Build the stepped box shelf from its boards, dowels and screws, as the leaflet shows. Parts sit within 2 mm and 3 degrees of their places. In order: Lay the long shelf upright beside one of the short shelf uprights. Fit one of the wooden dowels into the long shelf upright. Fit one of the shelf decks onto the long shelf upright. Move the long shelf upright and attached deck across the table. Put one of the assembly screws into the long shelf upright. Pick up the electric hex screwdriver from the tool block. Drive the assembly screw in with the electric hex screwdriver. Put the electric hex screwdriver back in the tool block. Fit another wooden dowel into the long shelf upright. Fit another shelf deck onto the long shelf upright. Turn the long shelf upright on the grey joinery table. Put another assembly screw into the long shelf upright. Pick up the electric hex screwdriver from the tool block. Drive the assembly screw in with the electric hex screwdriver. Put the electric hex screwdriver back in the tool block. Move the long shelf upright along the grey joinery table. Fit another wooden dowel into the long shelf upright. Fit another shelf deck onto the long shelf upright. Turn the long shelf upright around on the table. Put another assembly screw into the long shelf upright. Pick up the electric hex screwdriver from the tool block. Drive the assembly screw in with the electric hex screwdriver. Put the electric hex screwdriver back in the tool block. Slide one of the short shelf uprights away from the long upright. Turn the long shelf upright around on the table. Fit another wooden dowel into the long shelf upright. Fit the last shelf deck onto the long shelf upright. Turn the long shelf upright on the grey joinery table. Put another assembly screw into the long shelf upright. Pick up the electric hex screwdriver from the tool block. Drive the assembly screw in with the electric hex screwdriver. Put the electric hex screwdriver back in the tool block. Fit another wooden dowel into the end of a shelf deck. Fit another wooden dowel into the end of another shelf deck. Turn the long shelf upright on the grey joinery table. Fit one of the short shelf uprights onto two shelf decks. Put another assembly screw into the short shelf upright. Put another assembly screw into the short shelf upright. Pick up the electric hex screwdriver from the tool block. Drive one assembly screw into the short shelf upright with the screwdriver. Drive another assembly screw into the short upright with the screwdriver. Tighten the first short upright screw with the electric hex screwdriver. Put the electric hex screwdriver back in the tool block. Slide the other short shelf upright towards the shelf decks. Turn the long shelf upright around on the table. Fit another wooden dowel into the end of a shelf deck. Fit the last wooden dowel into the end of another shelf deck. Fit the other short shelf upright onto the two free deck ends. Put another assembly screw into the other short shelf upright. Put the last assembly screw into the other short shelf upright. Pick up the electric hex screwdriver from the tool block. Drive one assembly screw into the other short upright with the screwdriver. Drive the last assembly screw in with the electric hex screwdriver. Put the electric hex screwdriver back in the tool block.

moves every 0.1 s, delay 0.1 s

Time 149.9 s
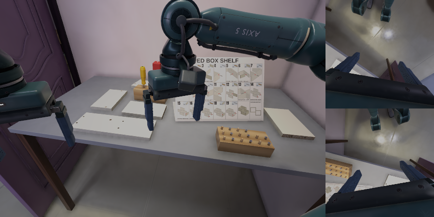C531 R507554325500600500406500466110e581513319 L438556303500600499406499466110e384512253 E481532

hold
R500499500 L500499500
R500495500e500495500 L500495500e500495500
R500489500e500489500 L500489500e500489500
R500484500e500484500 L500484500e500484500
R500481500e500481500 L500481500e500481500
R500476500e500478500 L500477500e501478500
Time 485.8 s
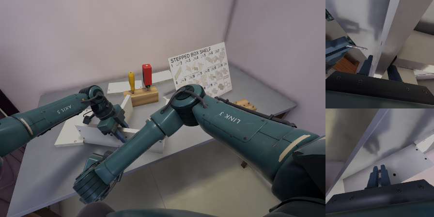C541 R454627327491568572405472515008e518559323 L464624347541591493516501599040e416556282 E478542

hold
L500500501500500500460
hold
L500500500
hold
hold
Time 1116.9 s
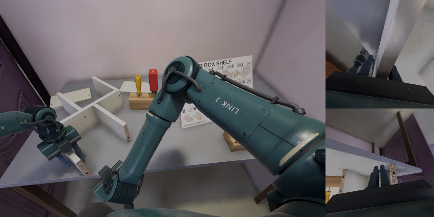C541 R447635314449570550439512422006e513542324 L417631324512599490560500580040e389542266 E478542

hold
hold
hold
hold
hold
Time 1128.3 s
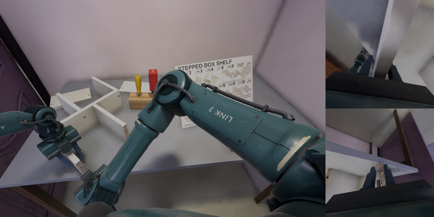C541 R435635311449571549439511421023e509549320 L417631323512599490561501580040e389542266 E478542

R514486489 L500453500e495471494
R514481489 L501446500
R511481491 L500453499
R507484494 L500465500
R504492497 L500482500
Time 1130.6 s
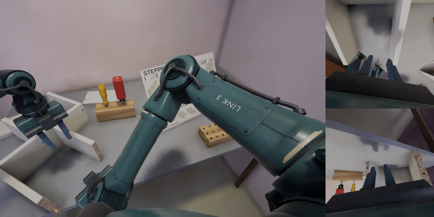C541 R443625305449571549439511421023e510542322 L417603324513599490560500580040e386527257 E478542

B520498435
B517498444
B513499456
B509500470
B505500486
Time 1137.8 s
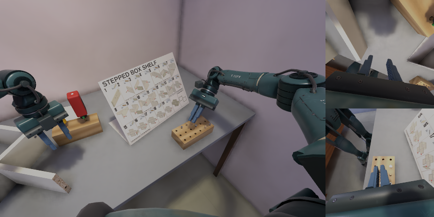C541 R529616363453571447425499566006e583552326 L417603324513599490560500580040e386527262 E478542

hold
hold
R486500493505495502500 L504507490500503499500
R470500486511490505500 L505511481500505499500
R457500479516486507500 L494502478503501499500
R451501474518484508500 L479488480507494500500
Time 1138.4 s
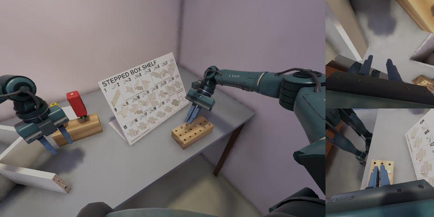C541 R523615360454573449420492560006e585551326 L419605319513599489563500577040e385528259 E478542

R448502470519483509500 L467482484508485502500
R448504469520482510500e494499503 L460484489506477504500
R450506468520482510500e490500505 L459493490502474505500
R451508467519482510500e486502506 L463501487499475506500
R452509466519482510500 L473505485497481506500
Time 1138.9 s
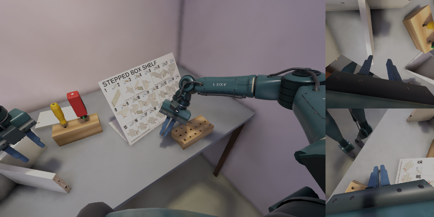C541 R496617344456582463410462523006e583551327 L402599311509600503538494592040e375524241 E478542

R452509465520482510500 L483505487495487504500
R453510464520482509500 L491504492496493502500
R454511463520482509500
R455511462521481510500
R456512461521481510500
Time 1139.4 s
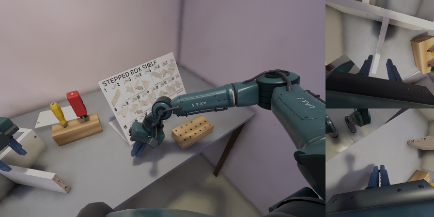C541 R473622326452585477417448480006e570554330 L393601306502600499517500599040e374524237 E478542

R456512461521481510500
R455511461521481510500
R456510461522480511500
R456510461523480511500
R457509461524480511500
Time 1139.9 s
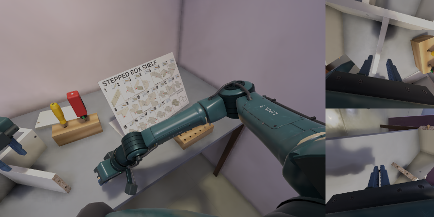C541 R447629302440580491447453429006e548562330 L393601306502600499517501599040e374524237 E478542

R459507463523480511500
R466505471519483509500
R476503480514488506500
R488502490508494503500
hold
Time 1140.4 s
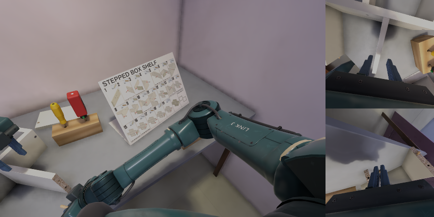C541 R427632284429570497481477404006e529572322 L394601306502600499517501599040e374524237 E478542

R500500501
R500500501500500500500
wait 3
L500500499
hold
hold
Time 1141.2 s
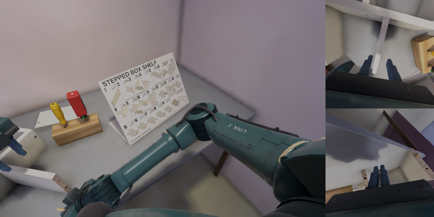C541 R426632283428569498483480404006e528573322 L394601306502600499517501599040e374524237 E478542

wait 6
L502514498
L504528496500499500500
R500500500 L504537496e501511508
L502540498
L501541499500500500500
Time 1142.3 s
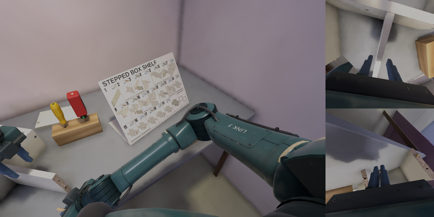C541 R426632283428570498483480404006e528573322 L395611304502600499516501599040e374527239 E478542

L500541499
L499536500
L500529500e501520505
L500517500e500514501
Le500505500
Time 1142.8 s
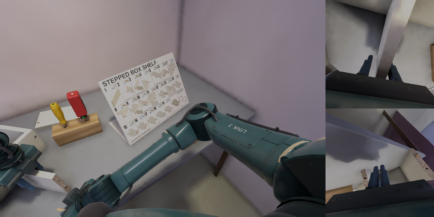C541 R426632283428569498483480404006e528573322 L395631304502600498517501599040e375537244 E478542

hold
hold
L500500500500500500460
hold
hold
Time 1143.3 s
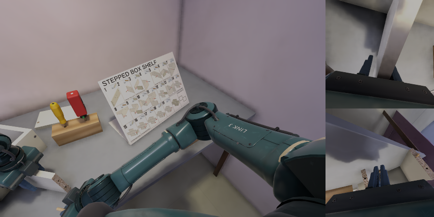C541 R426632283428569498483480404006e528572322 L395632304502600499516501599034e375538244 E478542

hold
hold
hold
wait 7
R501502510
R501503520
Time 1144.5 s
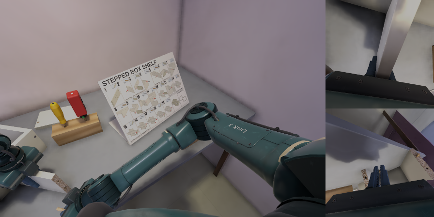C541 R426632283428569498483480404006e528572322 L395632304502600500516500599018e375538244 E478542

R501504524501499501500e505489506
R501504524
R501504523
R501504521501500500500
R496502516
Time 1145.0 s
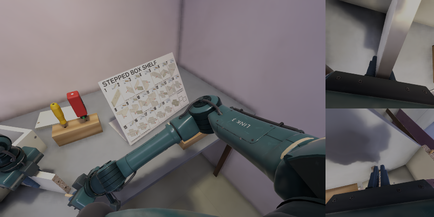C541 R427634294427569498484480403006e531568325 L395633304502600500516500599018e375538244 E478542

R492501509
R491500503
R492500501
R495500500
hold
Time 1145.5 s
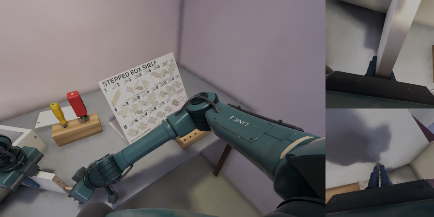C541 R423635300427569498484481403006e528566324 L395632304502600500516500599018e375538244 E478542

hold
R497500501 L501500499499500499500
R495500501 L503500499
R493500501500500501500 L504500499499500498500
R492500502 L506500498
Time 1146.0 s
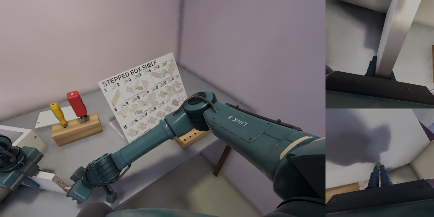C541 R422635300428569498484481403006e527566324 L395633304502600500516500599018e375538244 E478542

R491500502 L507500498
R490500502 L509500498498500497500
R489500502 L510500498
R488500502501500502500 L511500497498500496500
L512500497
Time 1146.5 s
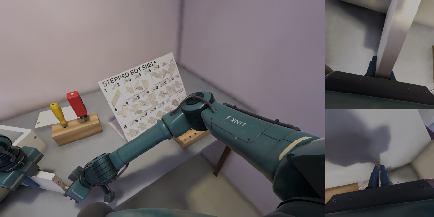C541 R420635300428569498484481403006e525565324 L395633304502600500516500599018e375538244 E478542

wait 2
R493500502 L509500498498500497500
R495500501500500501500 L507500498
R497500501500500500500 L504500499499500498500
R499499500 L502500499499500499500
R501500500 L499500499499500500500
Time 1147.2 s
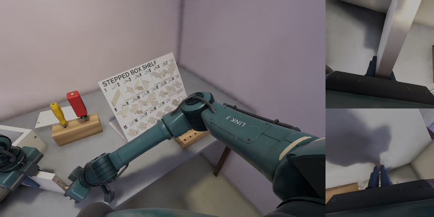C541 R420635300427569498485481403006e525566324 L395632304502600500516500599018e375538244 E478542

R502500500500500499500 L497500500499500501500
hold
R503500500 L496500500
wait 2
R501499500 L498500500
R500499500500500500510 L500500499499500500500
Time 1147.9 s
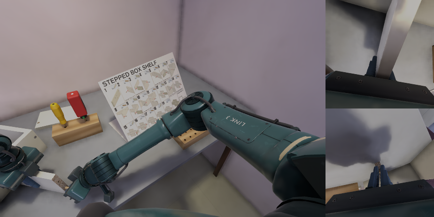C541 R420635300428569498485481403006e525565324 L395632304502600500516500599018e375538244 E478542

R499499500500500501509
hold
hold
hold
hold
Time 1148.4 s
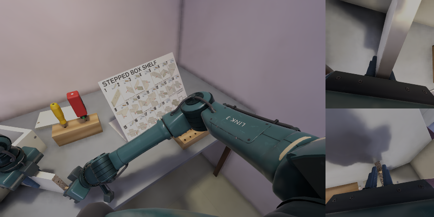C541 R420635300427569498485481403015e525565324 L395633304502600500516500599018e375538244 E478542

R501500500
R505500499
R508500499
R510500499
R509500499
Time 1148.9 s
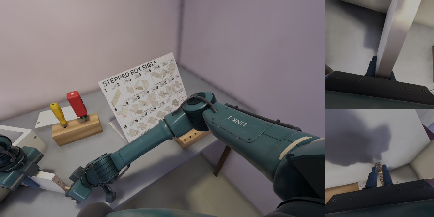C541 R422635300427569498485481403015e527566324 L395632304502600500516500599018e375538244 E478542

R506500498
R502500499
hold
R499500500500500500485
hold
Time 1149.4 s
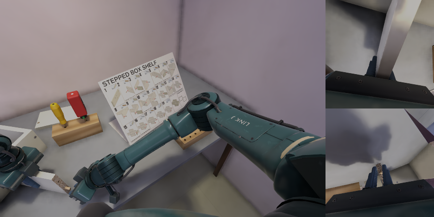C541 R425635300427569498485481403015e529567325 L395632304502600500516500599018e375538244 E478542

R500500500
hold
hold
hold
hold
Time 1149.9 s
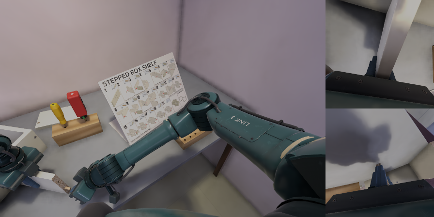C541 R424635300427569498485481403000e529567325 L395632304502600500516500599018e375538244 E478542

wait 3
R498500500
R495500501
R494500501 L502500499499500499500
R494500501 L504500499
R492500502 L506500499499500498500
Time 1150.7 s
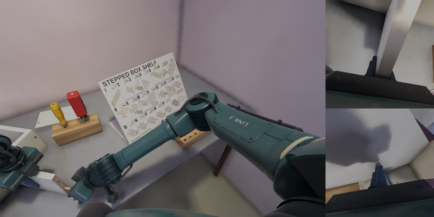C541 R423635300427569498485481403000e528566325 L395632304502600500516500599018e375538244 E478542

R489500502501501501500 L507500498
R487500503 L510500498498500497500
R486500503 L513500498
R487499503500500502500 L514500498498501496500
hold
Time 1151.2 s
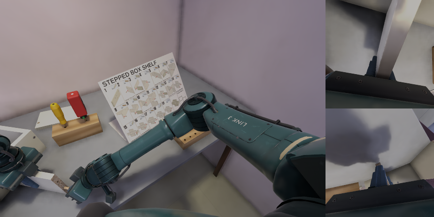C541 R422635300428569499484481403000e526566324 L394633304502600500516500599018e374538243 E478542

hold
R488499503501500502500 L515500498
R487499503 L516500498498501495500
L518500497
R486499503501501503500 L519500497
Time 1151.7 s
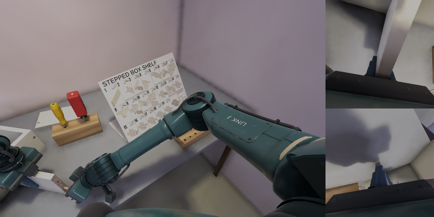C541 R421635300428569498485481403000e526566324 L394633304502600500516500599018e374538243 E478542

L521500497498501494500
R486499504 L522500497
hold
L522500497498501494500
hold
hold
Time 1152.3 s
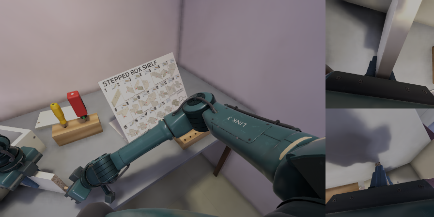C541 R421635300427569498484481403000e526566324 L394633304503600499515500599018e375538243 E478542

R492499503 L517500497498501496500
R496500502501500501500 L512500498499501497500
R500500501 L506500499499501499500
R503500500500500500523 L501500500499501500522
R503500500 L500500501499501501500
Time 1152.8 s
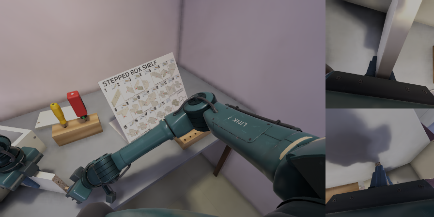C541 R422635300427569498485481403000e527566324 L395632304503600499515500599018e375538243 E478542

R502500500 L499499501
hold
hold
hold
hold
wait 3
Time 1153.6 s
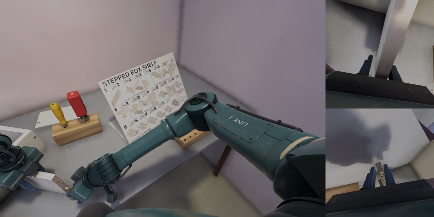C541 R423635300427569498485481403023e528566324 L395632304502600499516501599040e375538244 E478542

R501500500 L500499500
R508497499 L500489500
R515492497 L500477500
R518485497 L500464500
R517481497 L500457500
R513481498 L500455500
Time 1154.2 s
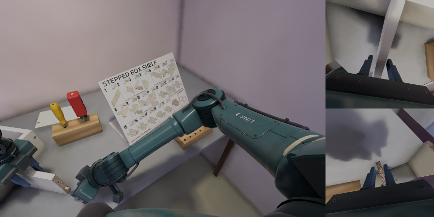C541 R429630299427569498485481403023e533565327 L395621304502600499516501599040e374534241 E478542

R509484498 L500457500
R505491499 L500465501
L500476500
L500488500
L500496500
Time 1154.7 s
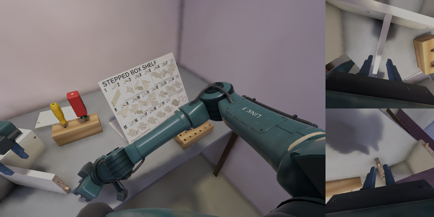C541 R432625298427569498485481403023e537561329 L395603304502600499516501599040e373527236 E478542

hold
hold
hold
B501495500
B503488500
B504479500
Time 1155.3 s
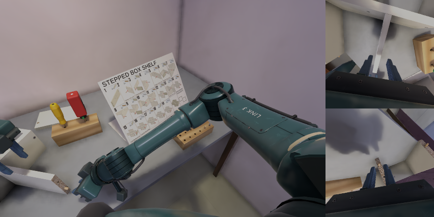C541 R433625298427569498485481403023e537561329 L395602304503600499516501599040e373527236 E478542

B506473500
B507470500
B507471500
B506474500
B504480500
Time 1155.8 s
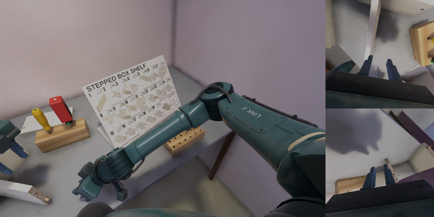C541 R432625298427569498485481403023e537561329 L395602304502600498516501599040e373527236 E478542

B502487500
hold
hold
hold
hold
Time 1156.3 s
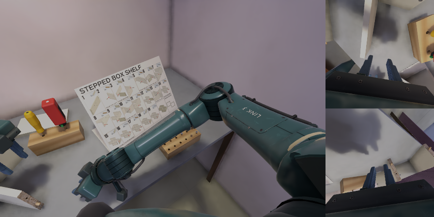C541 R432625298427569498485481403023e537561329 L395602304502600498516501599040e373527236 E478542

hold
hold
hold
L485498498500509500500
L470495497500519501500
L462494498501527501500
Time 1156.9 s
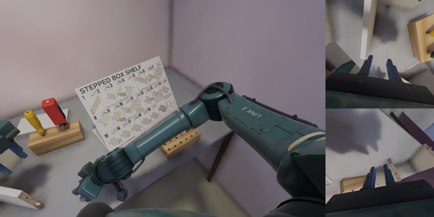C541 R432625298427569498485481403023e537561329 L393602304502600498521501598040e372527235 E478542

L461494501501533501500
L465496503501535501500
L470497503500535501500
L473498502500535500500
L474499501501535500500e500500500
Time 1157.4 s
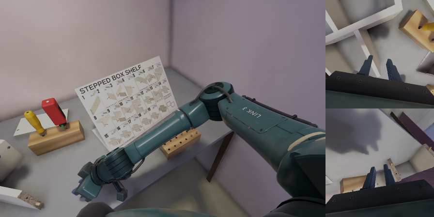C541 R432625298427569498485481403023e537561329 L375599304501600499567500574040e371529232 E478542

L472501495500535501500
L468502489500535501500
L461504480500535501500
L458504473500533500500
L463504474500526500500
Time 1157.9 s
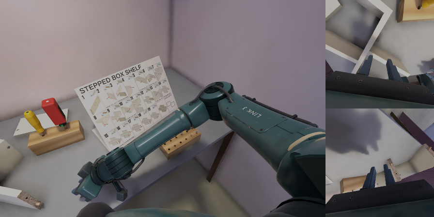C541 R432625298427569498485481403023e537561329 L359599301500600499598500518040e370530228 E478542

L472503480500518501500
L484501489500509501500
L495500496
hold
hold
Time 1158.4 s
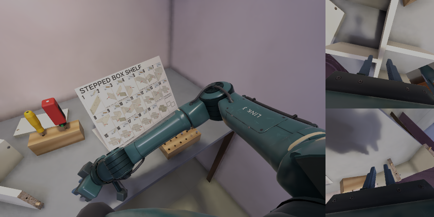C541 R432625298427569498485481403023e537561329 L344601291499600499599501483040e369532222 E478542

hold
hold
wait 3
L502514497
L503528495500499499500
L502536495
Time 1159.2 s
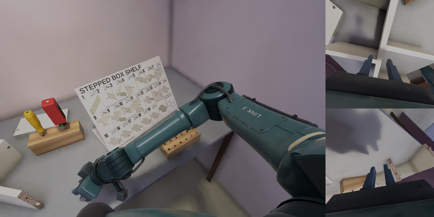C541 R432625298427569498485481403023e537561329 L345605290499600499599501484040e369533221 E478542

L501538498e501508506
L501540499
L500539500
L500535500
L500527500
